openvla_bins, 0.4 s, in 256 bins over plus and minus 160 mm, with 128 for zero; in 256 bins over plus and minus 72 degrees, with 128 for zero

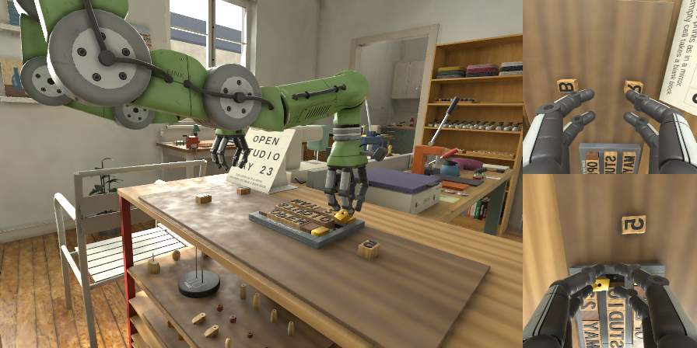R 198 73 672, 5 99 16, -74 15 -66, 12, tips 19 -14 147, 18 14 147, -18 13 146, -18 -35 150. L -101 -32 953, -3 98 20, 73 -12 67, 43, tips 18 29 147, 18 -30 146, -18 -29 147, -18 29 146. Base. Camera 285, 3 -98 -20

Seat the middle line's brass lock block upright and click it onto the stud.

128 129 128 128 128 128 25 128 128 128 128 128 128 128 128 128 128 140 123 129 128 129 128 128 128 87 128 128 128 128 128 128 128 128 128 128 128 128 128 128 128
